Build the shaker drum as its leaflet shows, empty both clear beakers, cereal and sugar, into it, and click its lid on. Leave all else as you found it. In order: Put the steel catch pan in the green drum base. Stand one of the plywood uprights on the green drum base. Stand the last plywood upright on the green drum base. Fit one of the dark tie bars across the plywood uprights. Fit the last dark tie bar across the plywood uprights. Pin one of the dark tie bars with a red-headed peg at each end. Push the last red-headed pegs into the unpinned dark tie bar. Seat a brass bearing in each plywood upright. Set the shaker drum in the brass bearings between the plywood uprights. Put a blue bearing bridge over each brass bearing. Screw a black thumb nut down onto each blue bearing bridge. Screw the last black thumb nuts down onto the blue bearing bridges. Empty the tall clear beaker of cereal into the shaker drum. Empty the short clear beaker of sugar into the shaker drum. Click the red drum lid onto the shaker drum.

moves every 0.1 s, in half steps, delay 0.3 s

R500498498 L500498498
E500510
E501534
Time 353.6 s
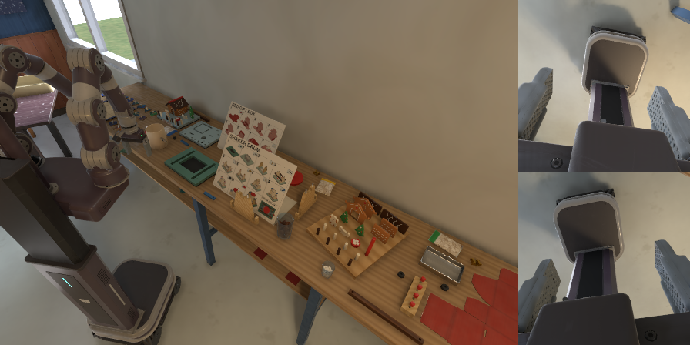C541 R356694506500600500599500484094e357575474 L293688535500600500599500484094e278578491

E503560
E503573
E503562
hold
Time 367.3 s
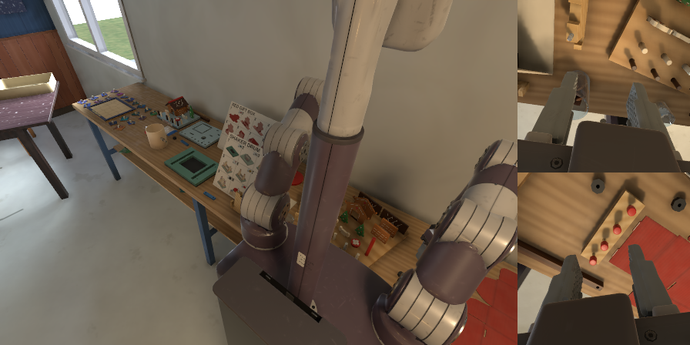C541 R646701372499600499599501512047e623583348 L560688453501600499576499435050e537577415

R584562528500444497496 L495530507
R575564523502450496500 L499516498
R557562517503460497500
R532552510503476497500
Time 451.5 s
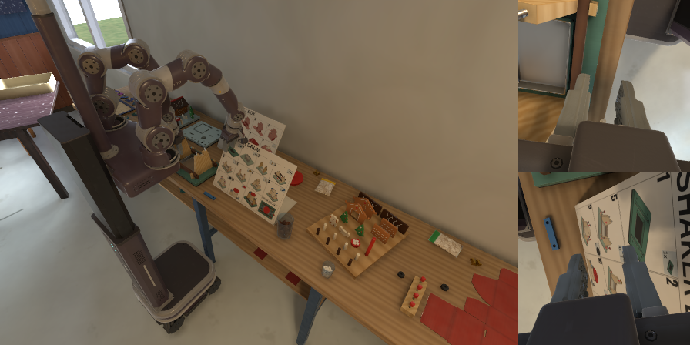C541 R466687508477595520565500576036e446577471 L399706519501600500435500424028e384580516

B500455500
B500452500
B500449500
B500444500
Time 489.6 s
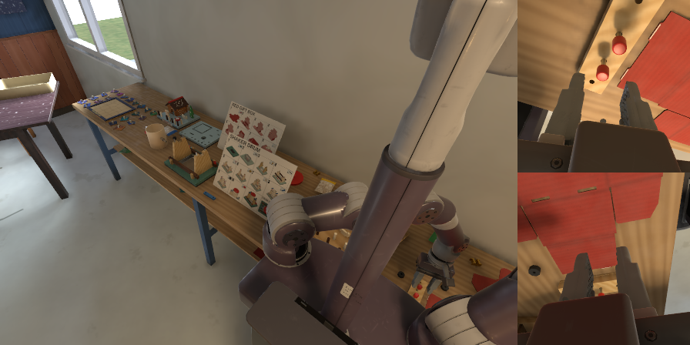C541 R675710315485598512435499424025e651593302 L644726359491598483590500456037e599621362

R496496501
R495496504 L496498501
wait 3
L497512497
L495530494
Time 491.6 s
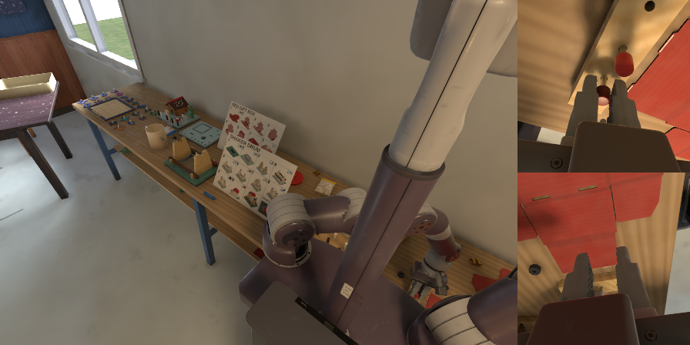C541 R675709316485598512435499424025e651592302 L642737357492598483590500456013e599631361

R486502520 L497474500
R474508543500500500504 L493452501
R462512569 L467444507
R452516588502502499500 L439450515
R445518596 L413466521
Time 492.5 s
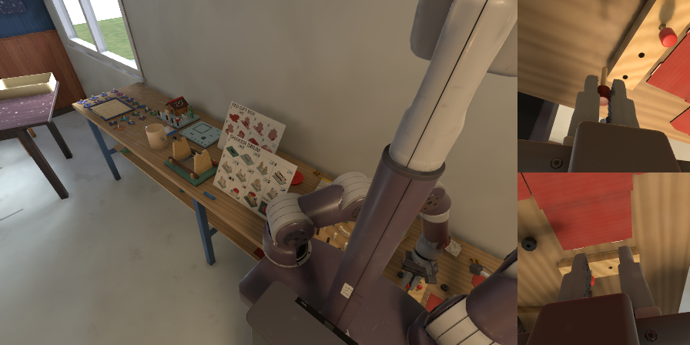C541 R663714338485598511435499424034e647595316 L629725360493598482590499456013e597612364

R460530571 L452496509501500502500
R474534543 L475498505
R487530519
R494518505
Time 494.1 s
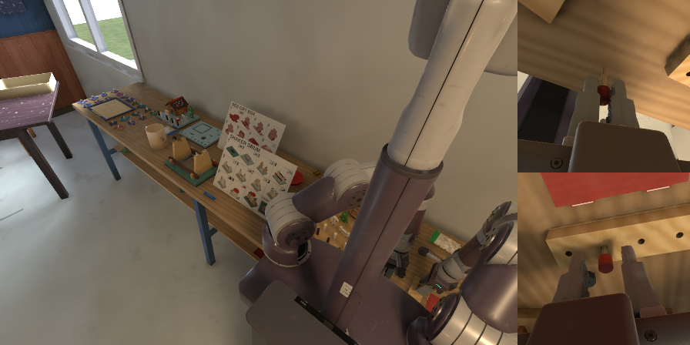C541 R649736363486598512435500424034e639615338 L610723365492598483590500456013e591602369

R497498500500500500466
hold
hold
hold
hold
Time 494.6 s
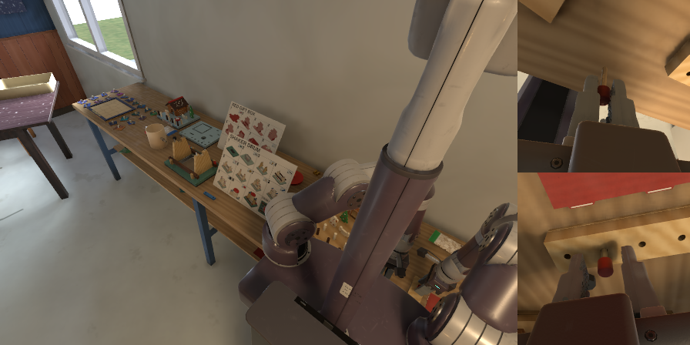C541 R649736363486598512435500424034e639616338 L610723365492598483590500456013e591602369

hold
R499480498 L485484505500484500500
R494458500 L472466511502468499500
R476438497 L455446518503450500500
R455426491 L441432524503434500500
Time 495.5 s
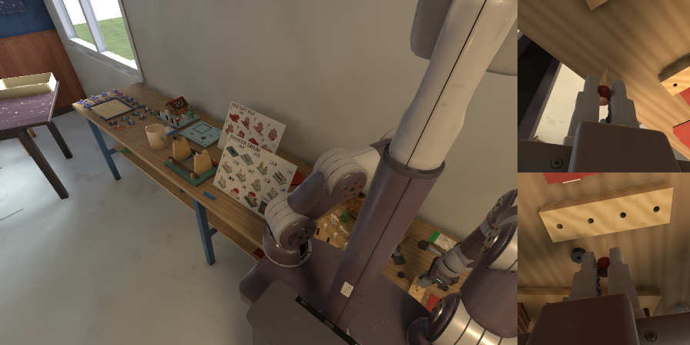C541 R642720362487598513435501424013e632599336 L599709370502599483600499505013e580585373

R443434488 L441432524498430501500
R450442490 L449442520497440500500
R464458491 L465458514497456500500
R476474494 L478474508498472501500
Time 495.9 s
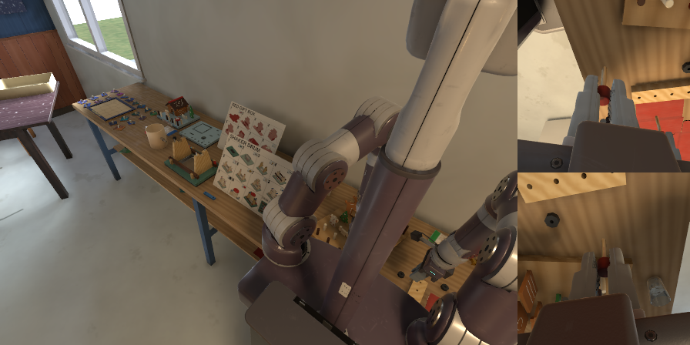C541 R628704359486598513435501424013e622584331 L586692376511598486582499557013e563569375

R489488496 L490488503e495486504
R496496498e492498494 L497494500500496500500e503496503
L499498498
R499498498
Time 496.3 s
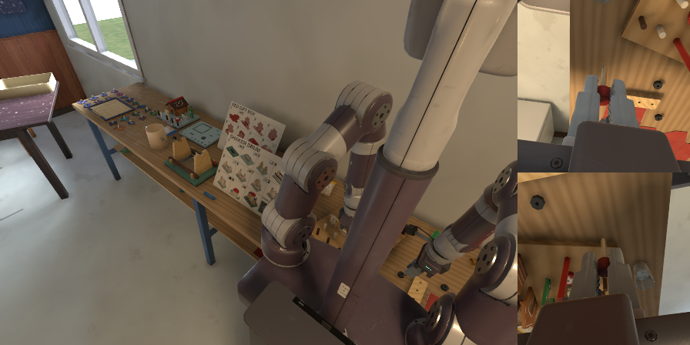C541 R623698358486598513435501424013e617578329 L580686379514598487567500574013e556563375

hold
hold
hold
L502500499
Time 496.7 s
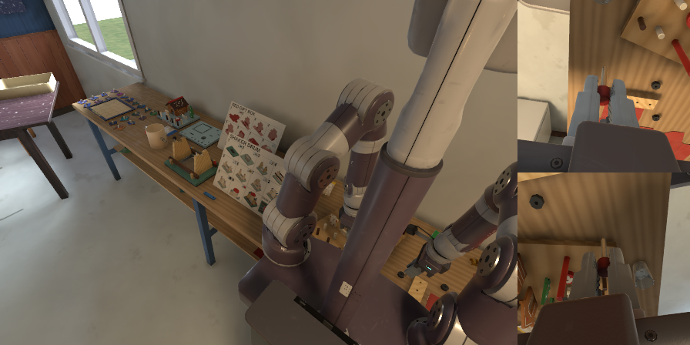C541 R623698358486598513435500424013e617578328 L580686379515598487566500575013e556563375

R500500497
hold
R499498498
hold
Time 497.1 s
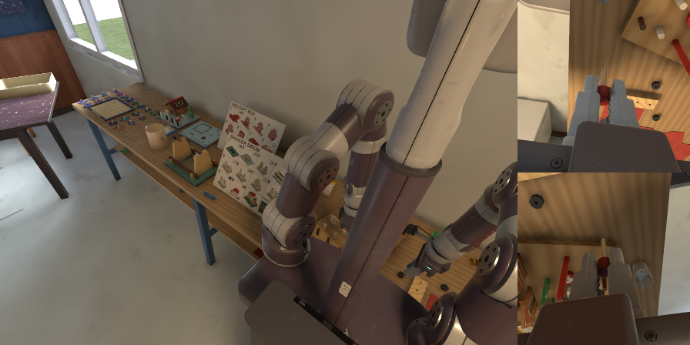C541 R623698358486598513435500424013e617578328 L580686379515598487567500575013e556563375

hold
B500501500
B500504500
B500509500
B500515500
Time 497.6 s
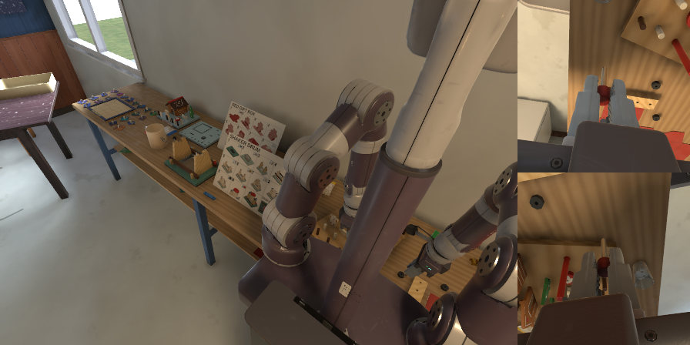C541 R623698358486598513435500424013e617578328 L580686379515598487567500575013e556563376

B500520500
B500524500
B500529500
B500533500
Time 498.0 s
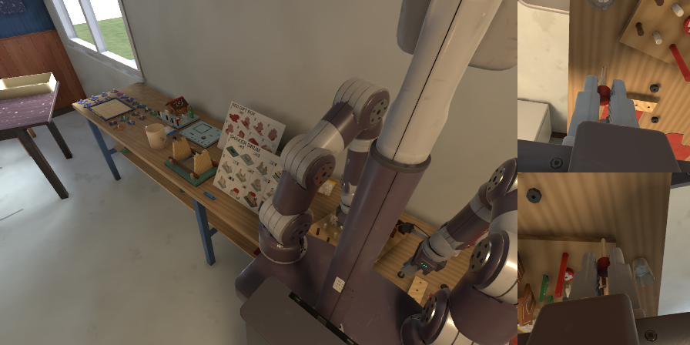C541 R619698361485598513435500424013e612578332 L576686382514598488567500575013e551563379

B500538500
B500542500
B499546500
B499549500
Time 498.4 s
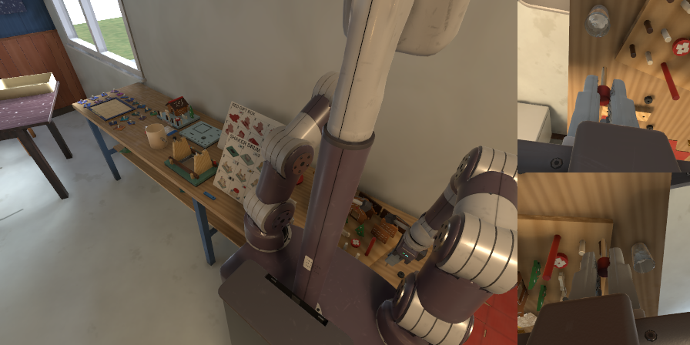C541 R608698371485598513435500424013e601578341 L565686391514598488567500575013e541563389

B500553500
B500556500
B500559500
B500562500
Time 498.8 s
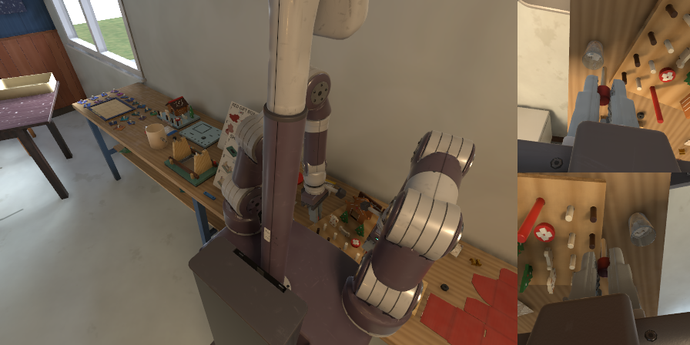C541 R591698385486598513435500424013e585578355 L548686405515598488566500575013e524563402

B500565500
B499567501
B499570501
B500570500
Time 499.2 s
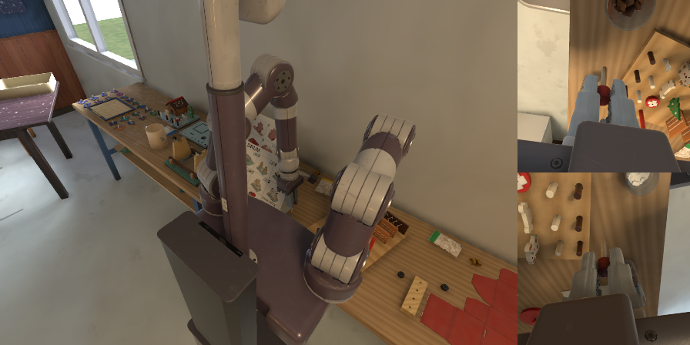C541 R573698400485598513435500424013e570578368 L531686421514598487567500575013e509563415

B500571500
B500574500
B500573500
B500574500
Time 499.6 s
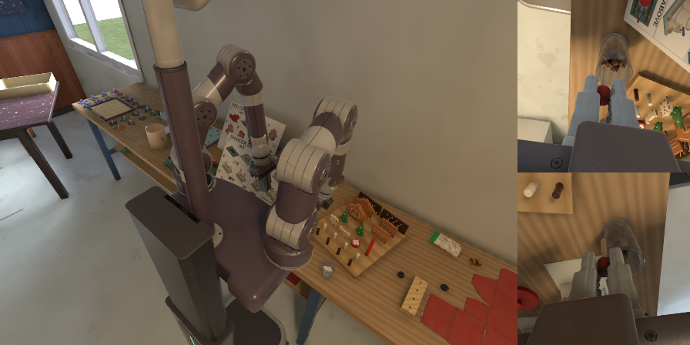C541 R549698420486598513435501424013e546578388 L507686441515598487566500575013e486563435

B500575500
B500575500
B499573500
B499572500
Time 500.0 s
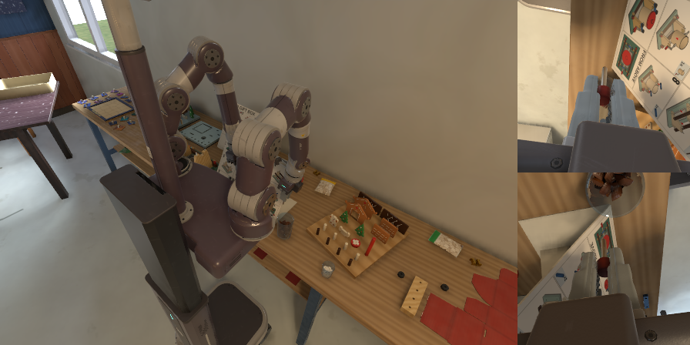C541 R525698441485598513435500424013e522578409 L482686462515598487566500575013e461563456

B500571500
B500570500
B500568500
B500566500
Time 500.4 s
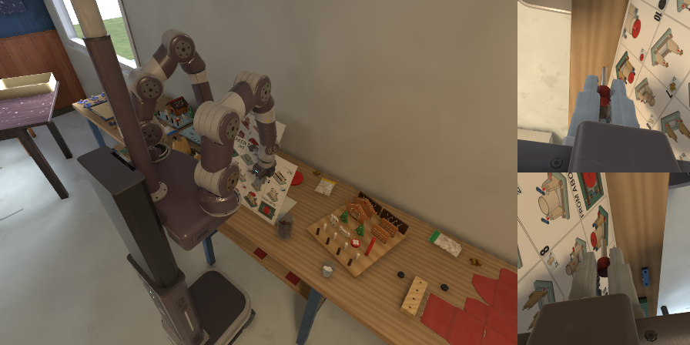C541 R500698462486598513435500424013e497578429 L457686482515598487566500575013e436563476

B500564500
B499560501
B499558501
B500553500
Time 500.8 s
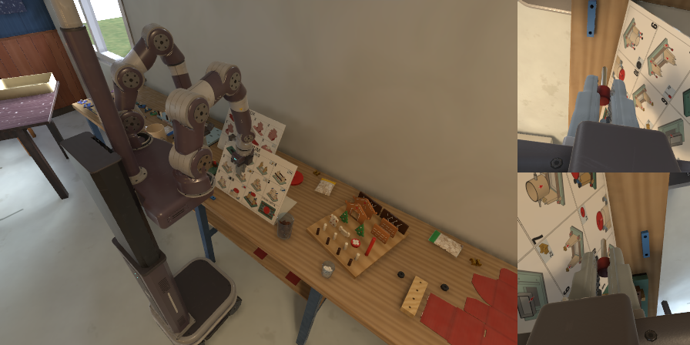C541 R475698483486598513435500424013e469578453 L432686504515598487566500575013e408563500

B500549500
B500547500
B500543500
B500538500
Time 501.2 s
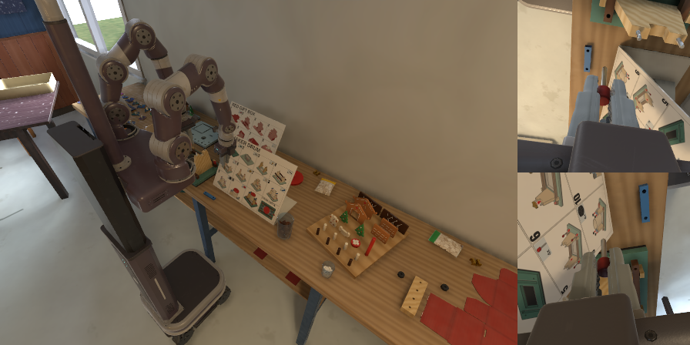C541 R456698499486598513436500424013e450578469 L413686519515598487566500575013e389563516

B500534500
B500530500
B500524500
B500520500
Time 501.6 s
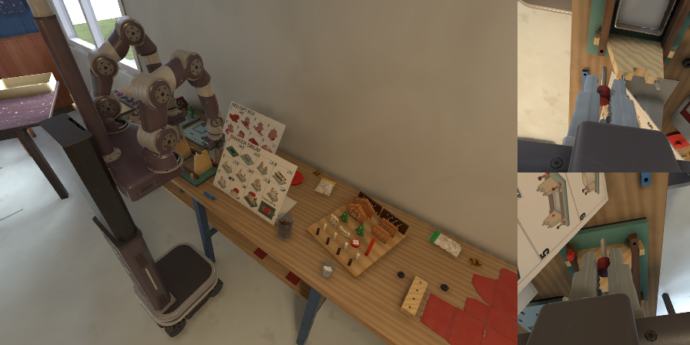C541 R443698510486598513436500424013e437578480 L400686531515598487566500575013e376563527

B500516500
B500510500
B500505500
hold
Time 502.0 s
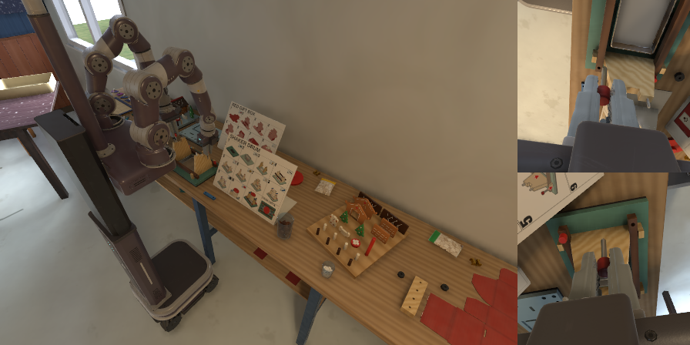C541 R436698516486598513436500424013e430578486 L393686536515598487566500575013e369563533

hold
hold
hold
hold
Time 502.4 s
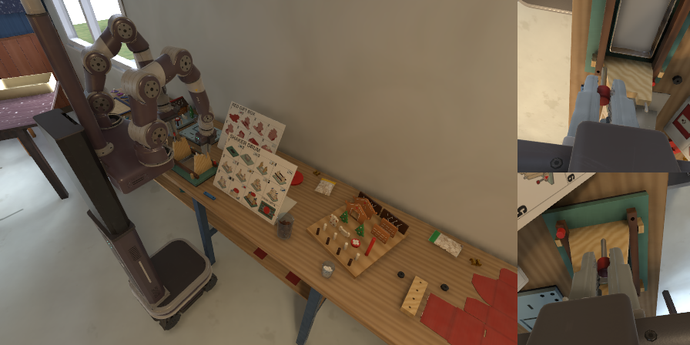C541 R435698516486598513436500424013e429578487 L392686537515598487566500575013e368563534

hold
R485514494 L483508511
R471534491 L468520524
R454554489 L448532541500498500500
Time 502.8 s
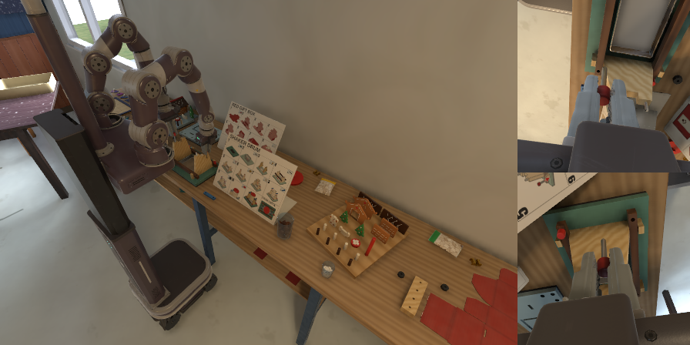C541 R435698516486598513436500424013e429578487 L392686537515598487566500575013e368563534

R443568485 L435542553
R443572485500502500500 L427548559
R454564489 L430552557501498502500
R471552493 L444570542
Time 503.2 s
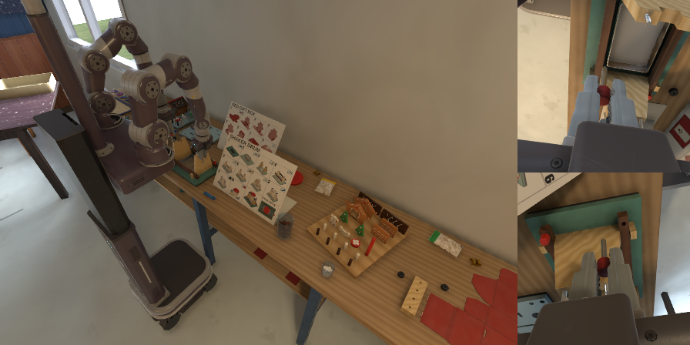C541 R426710514485598512436500423013e425588489 L383693546515598487566500575013e363569542

R486536499 L465586527
R497518500 L483588511
L497578500
L502560493
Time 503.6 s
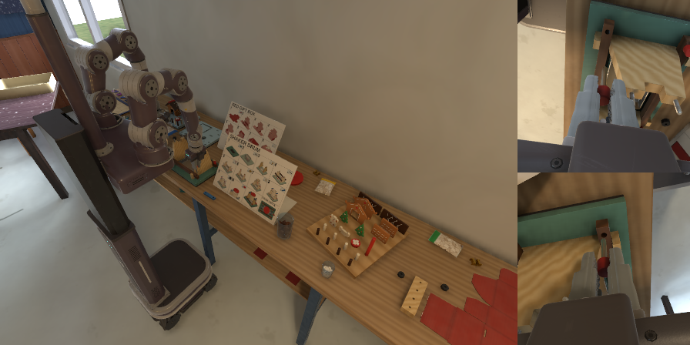C541 R419722513485598512435500424013e421599489 L371709556515598486565501576013e357584554

L503538495
L502516496
L500504497
hold
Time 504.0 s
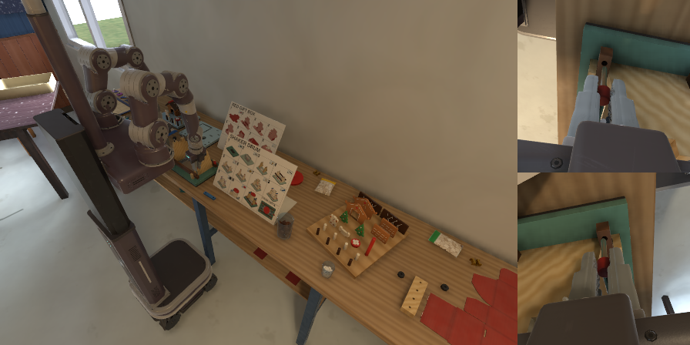C541 R420722513485598512435500424013e421599489 L371722556514598487565501576013e357595555

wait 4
R499498496 L500498497
hold
hold
hold
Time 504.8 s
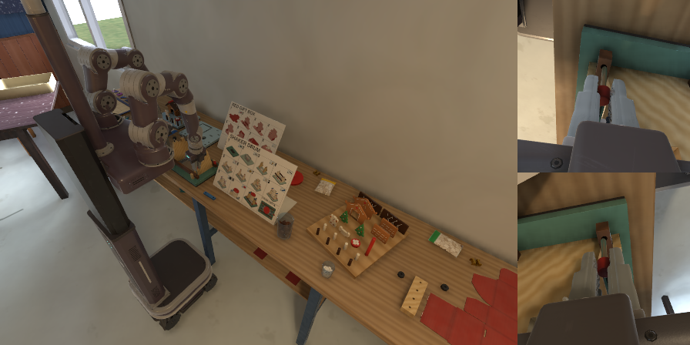C541 R420722513485598512435500424013e421599489 L371723556515598487565500576013e358598554

R499500498 L500498497
R496502501e501502507 L502500496
R494502502502500499500e499502508 L503502495
R494502502 L503502495
R494502502 L502500493500500497500
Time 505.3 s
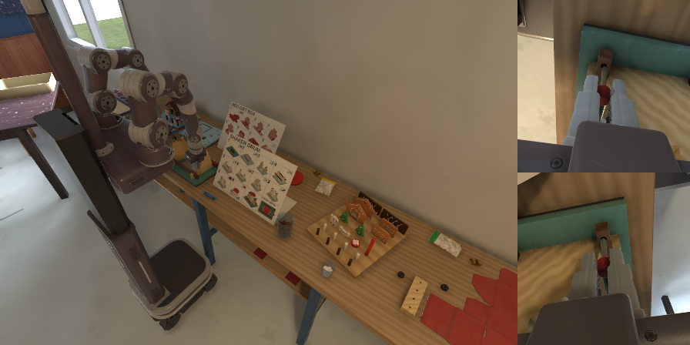C541 R420723513485598512435500424013e421599489 L371723555515598487565500576013e358598554

R494502502503500500500 L503500495
R494504502 L503502495
R497506500e502506509 L502506496
R499508498 L500508497
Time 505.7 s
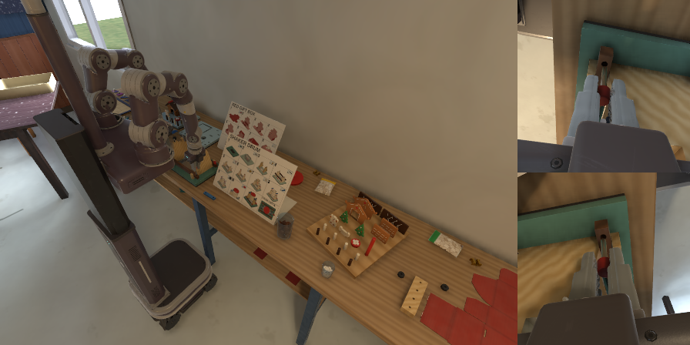C541 R418724515486598513435501424013e420600490 L372724554516598487565499576013e358599553

R500510497 L500510500
R500510497 L499510498
R500510497 L499508498
R497510497 L499508498
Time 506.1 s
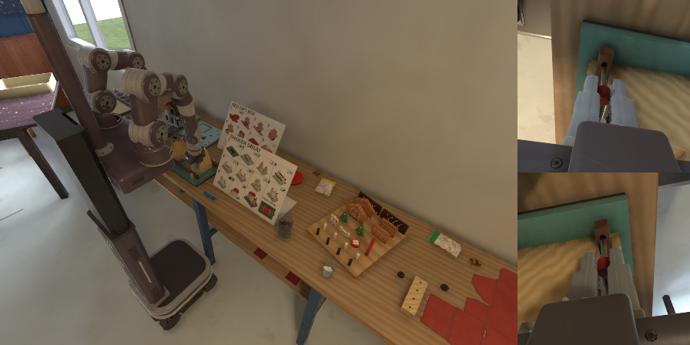C541 R418726515486598514435501424013e420602491 L373726554516598487565500576013e358601553

R499510498e502510509 L499510498
R499512498e505510512 L500512497
R499514498 L500512497
R499512498 L500512497
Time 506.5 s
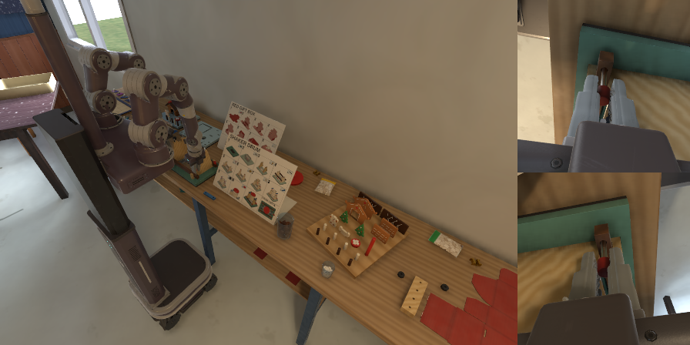C541 R418727515486598514435502424013e421604491 L372728554516598487565499576013e358603553

R497512497 L500512497
R497514497 L499514498
R499514498 L499514498
R499512498e503512510 L500512497
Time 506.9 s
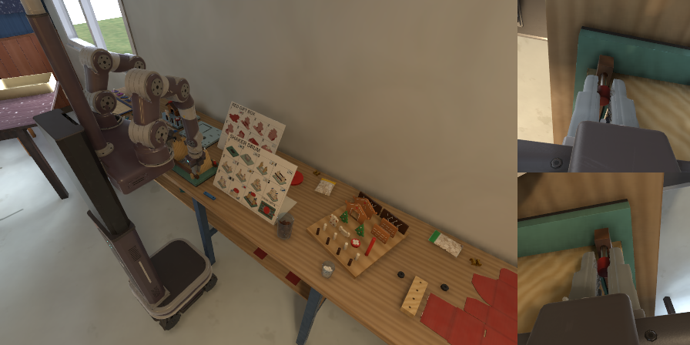C541 R418729515486598514435501424013e421606492 L372730554516598487565499576013e358604553

R497512497e506510513 L500512497
R497512497e502512506 L499512498e503508500
R497514497 L499512498
R497514497 L500512497
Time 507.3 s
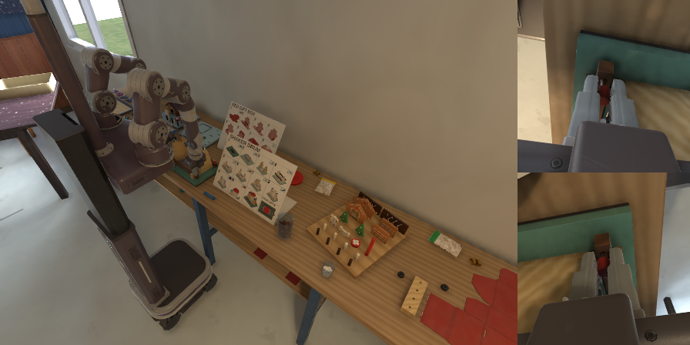C541 R418732515486598514435501424013e421608494 L372732554516598487565499576013e358607553

R497512497 L500514497
R499512496 L499514498
R499514496 L499512498
R499498498 L499498498
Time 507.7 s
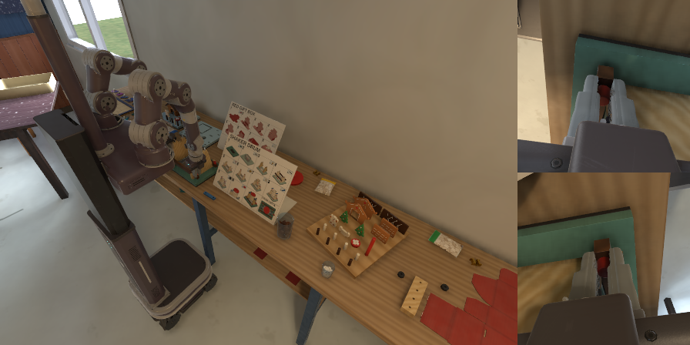C541 R418735515486598514435502424013e421611494 L372735554516598487565499576013e358610554

hold
hold
hold
hold
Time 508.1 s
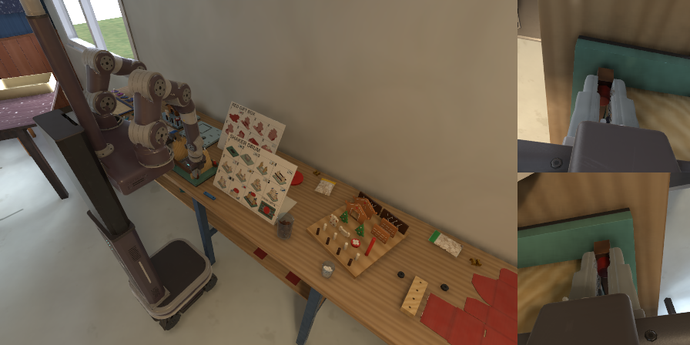C541 R418735515486598514435501424013e421611494 L372735554516598488565499576013e358610553

hold
R500502497 L500502497
R500506497 L500506497
hold
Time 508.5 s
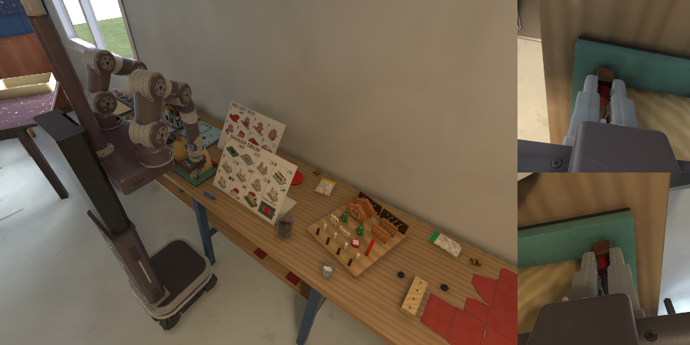C541 R418735515486598514435501424013e421611494 L372735554516598487565499576013e358610554

hold
R500512497 L500512497
R500516497 L500516497
R500518497
